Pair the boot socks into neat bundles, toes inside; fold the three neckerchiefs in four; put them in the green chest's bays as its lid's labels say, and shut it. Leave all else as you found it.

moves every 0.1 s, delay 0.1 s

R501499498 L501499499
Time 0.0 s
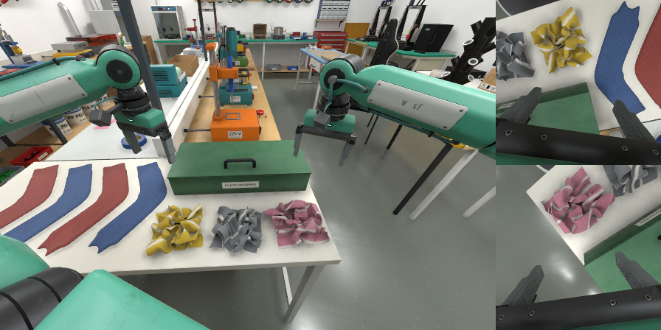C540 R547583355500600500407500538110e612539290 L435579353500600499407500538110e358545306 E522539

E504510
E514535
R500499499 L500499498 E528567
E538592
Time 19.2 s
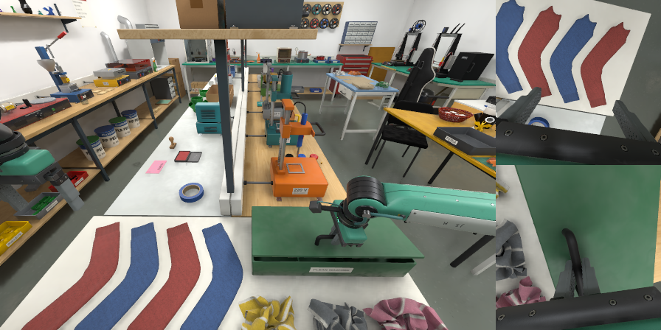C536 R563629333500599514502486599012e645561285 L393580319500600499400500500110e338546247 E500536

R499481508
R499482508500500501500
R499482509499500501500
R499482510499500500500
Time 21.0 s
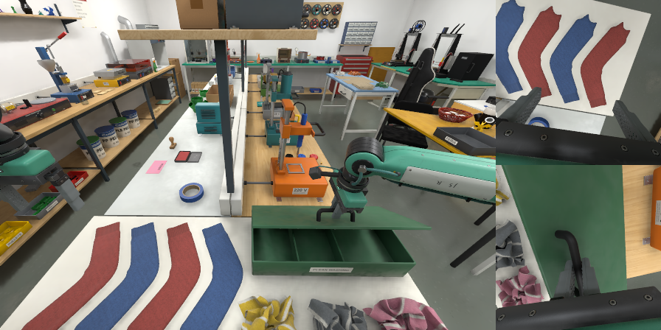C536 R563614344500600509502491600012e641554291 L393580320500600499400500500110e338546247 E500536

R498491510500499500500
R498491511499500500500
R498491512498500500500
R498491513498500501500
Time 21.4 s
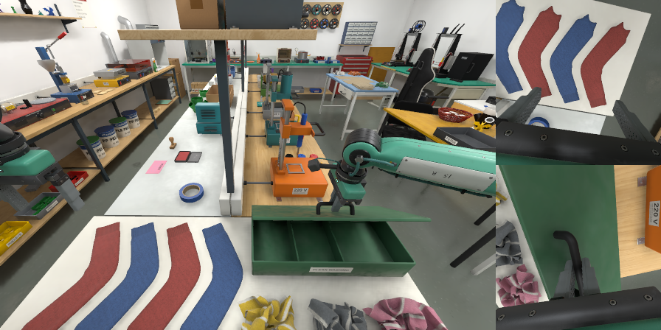C536 R563611348501600508502492600012e640553293 L393580320500600499400500500110e338546247 E500536

R498491514498500501500
R498491516498499500500
R499492516497499500500
R499492517497500501500
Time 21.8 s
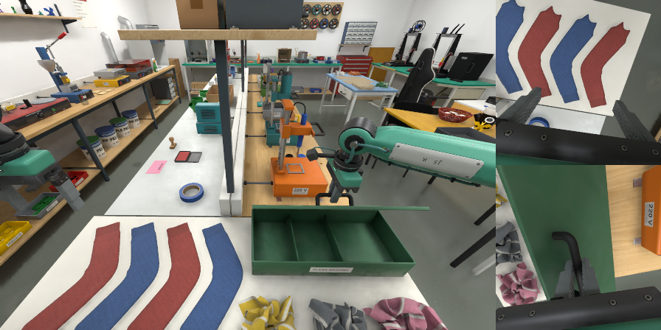C536 R563607354501600503502497600012e636551297 L393580320500600499400500500110e338546247 E500536

R499493517498500501500
R499494517497499501500
R499495517496499500500
R499495518496500500500
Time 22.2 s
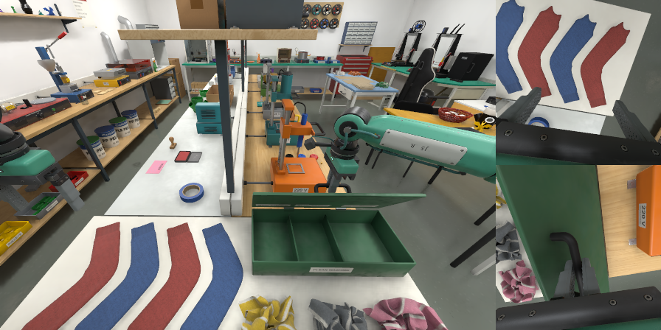C536 R563604361500600497502503600012e632550302 L393580320500600499400500500110e338546247 E500536

R499496518497500501500e486496513
R499497517497499501500
R499498517496499500500
R499499516496499500500
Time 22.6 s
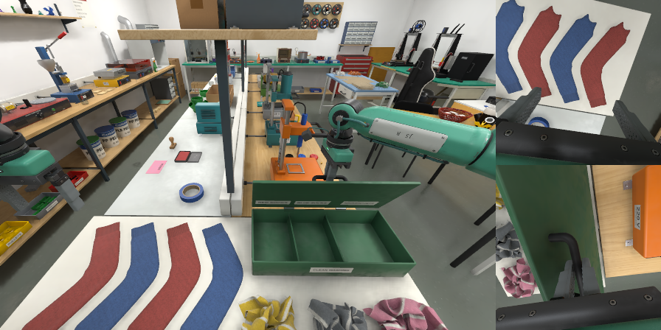C536 R563602369500600491502509600012e626549307 L393580319500600499400500500110e338546247 E500536

R499500516497500501500
R499500515497500501500
R499501513497499501500
R499501512497499501500
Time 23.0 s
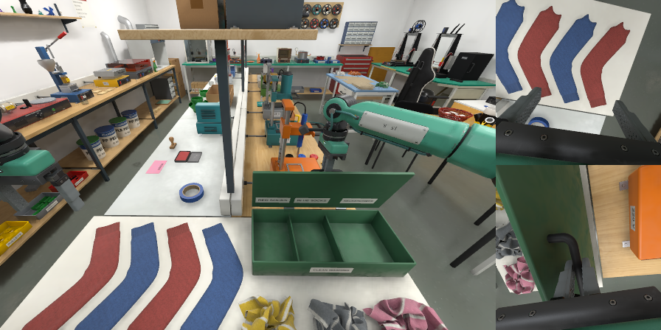C536 R563602375500599484502516599012e621549311 L393580319500600499400500500110e338546247 E500536

R499501511497499500500
R500502510498499500500
R499502508499500501500
R499501504499500501500
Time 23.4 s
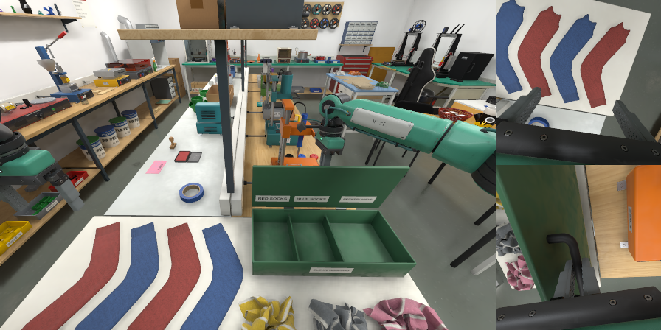C536 R563602380500598480502520598012e617550314 L393580319501600499400501500110e338546247 E500536

hold
hold
hold
R500501500
R500502502499499501500
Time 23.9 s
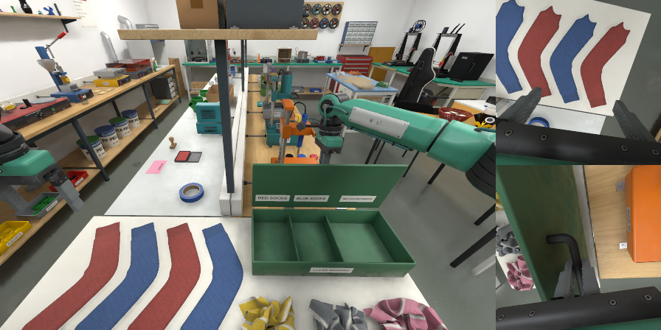C536 R563603381500598479502521598012e616550315 L393580319501600499400501500110e338546247 E500536

R500503503498499501500
R500503504
R501500499500500500500
R500500496
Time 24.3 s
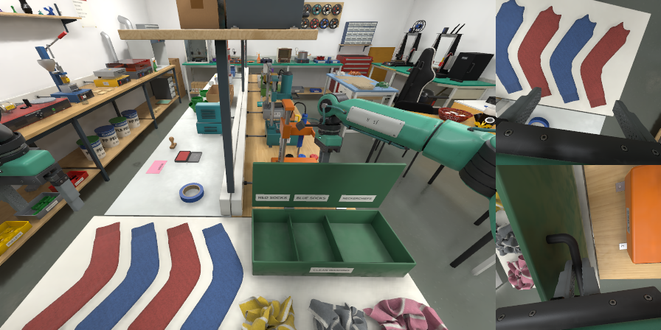C536 R563603382500597477502523597012e614550316 L393580319501600499400501500110e338546247 E500536

hold
hold
hold
R500501498500499500500
hold
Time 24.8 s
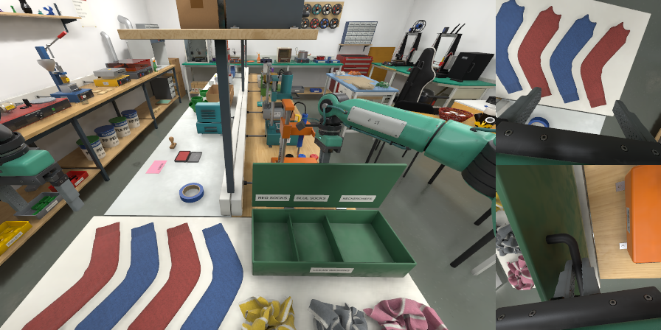C536 R563603382500598478502522598012e615550315 L393580319501600499400501500110e338546246 E500536

R500503500499499501500
R500504502498498501500
R500505503
R500505504498499500500
R500506504
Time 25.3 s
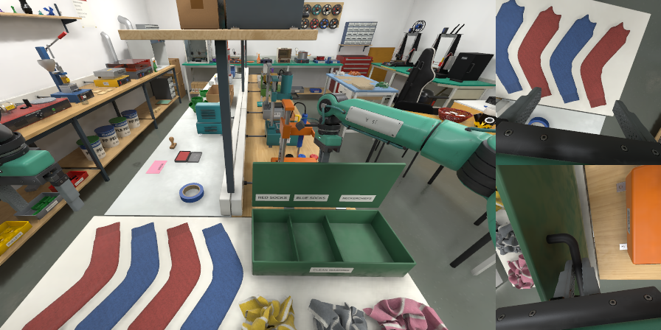C536 R563603383500597476501524597012e613551317 L393580319501600499400501500110e339546247 E500536

R500506504499499501500
R500506503499499501500
R501505503498499500500
R501506504
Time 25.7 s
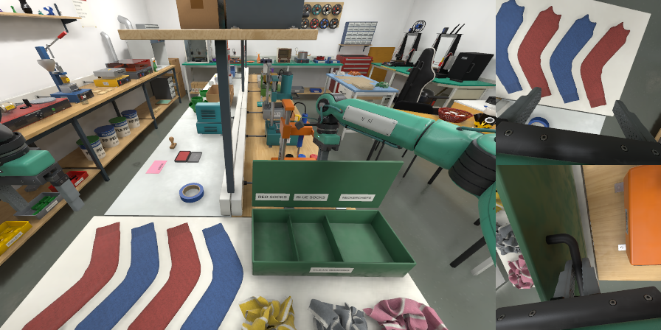C536 R563604385499597474502526597012e610551319 L393580319501600499400501500110e338546247 E500536

R500506504
R500506503499498501500
R500506503
R500506503499499501500
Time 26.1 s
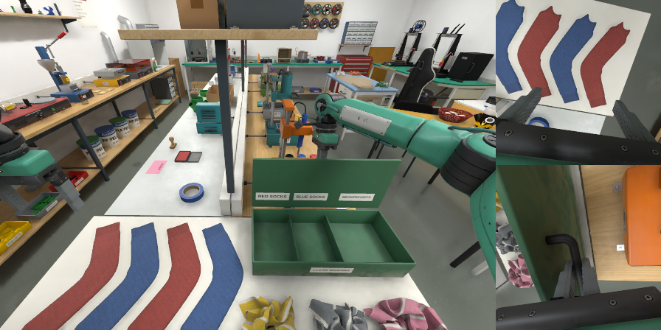C536 R564605388499596473501527596012e607552320 L393580319501600499400501500110e338546247 E500536

R501499499500500500500
R501499498
hold
hold
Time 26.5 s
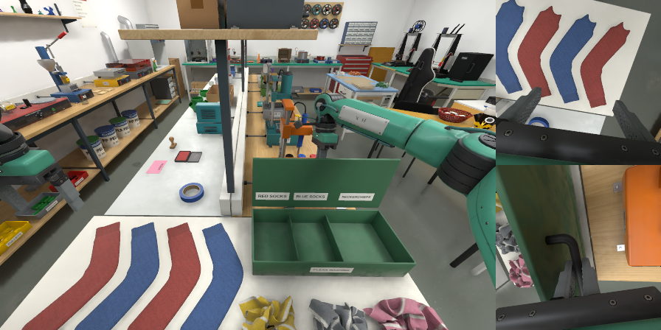C536 R564604388499596472502528596012e607552320 L393580319501600499400501500110e339546247 E500536

hold
hold
R501499499500499501514
hold
hold
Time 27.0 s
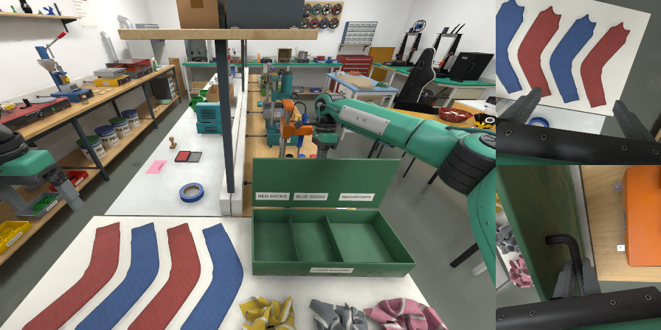C536 R564604388499596472502528596024e607552320 L393580319501600499400501500110e339546246 E500536

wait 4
R501500499
hold
hold
hold
R501496499
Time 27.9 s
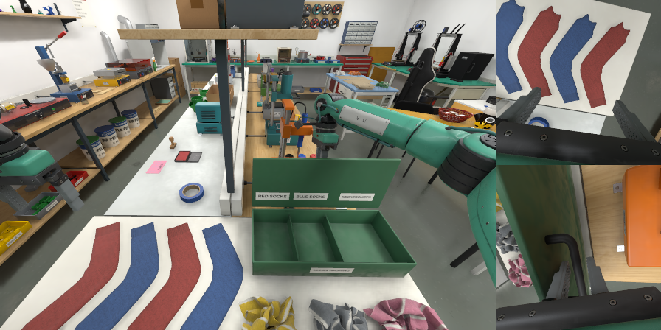C536 R564605388499596472501528596026e608552320 L393580319501600499400501500110e339546246 E500536

R501492501501500499500
R501487503
R501483504500501500500
R501480505
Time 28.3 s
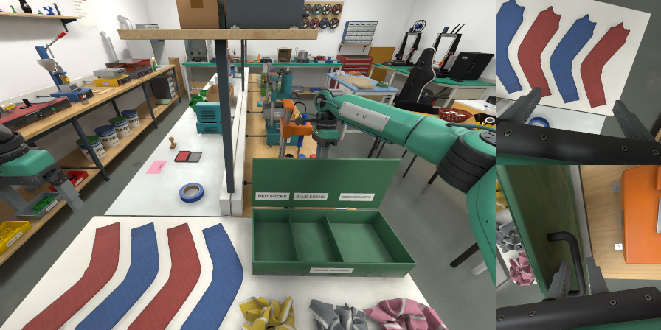C536 R564600389500596473502528596026e606550320 L393580319501600499400501500110e339546246 E500536

R501478505
R500479503
R500480501501500499505e491487502
R501481497503500499500e499486498
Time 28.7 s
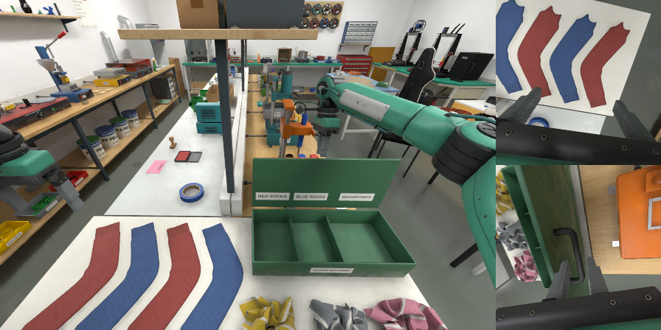C536 R564591391500596473502527596031e603545321 L393580319501600499400501500110e339546246 E500536

R502481493505500500505e508489494
R502482487506500500500e516490489
R502483482506500500505
R501487479506500500500
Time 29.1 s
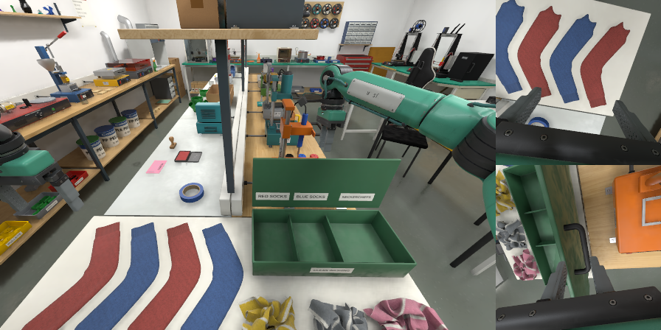C536 R564584387500598481502519598041e610540316 L393580319501600499400501500110e338546246 E500536

R501491477505500500503
R501495475504500500500
R501498471504500501504
R502499466504500501500
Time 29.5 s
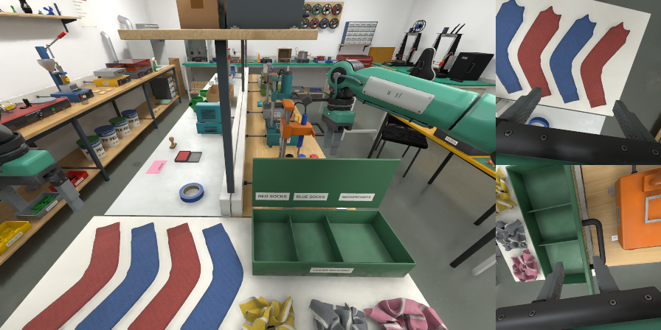C536 R564581376500599488502512599048e620539309 L393580319501600499400501500110e339546246 E500536

R502499462504500500505
R502499460504500500500
R501500458503500500503e522501479
R501500458503500500500e521499478
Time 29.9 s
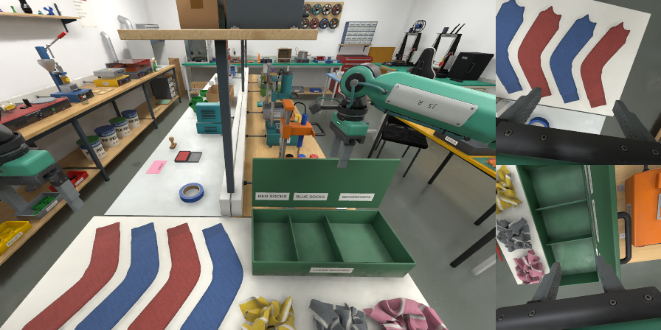C536 R564581360501600495502505600056e631540299 L393580319501600499400501500110e338546247 E500536

R501499460503500500504
R501500463503500500500
R501500465503500500500
R500502467
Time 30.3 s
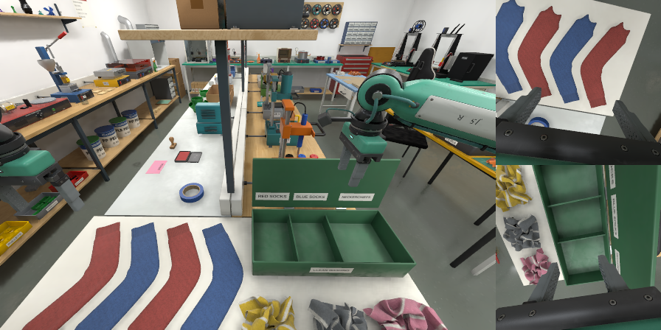C536 R564581344501600500502500600060e639540291 L393580319501600499400501500110e338546247 E500536

R500506469
R500511470500500501500
R500514470e510504486
R500515472
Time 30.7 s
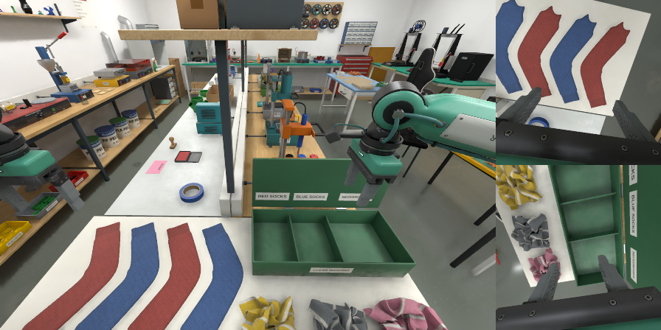C536 R564586331500600501502499600060e644542284 L393580319501600499400501500110e338546247 E500536

R500514476
R500512482
R501508488
R501503494
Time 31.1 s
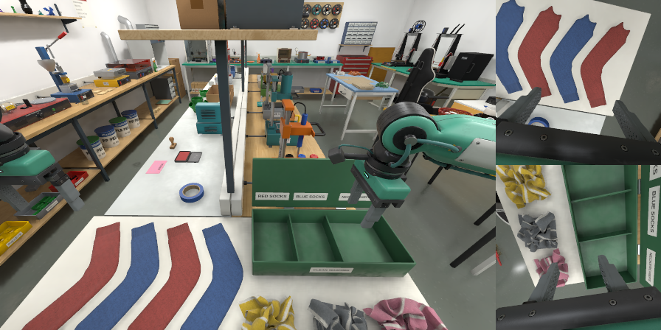C536 R564591323500600501502499600060e646545281 L393580320501600499400501500110e338546247 E500536

hold
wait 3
E500508
E500527
E500547
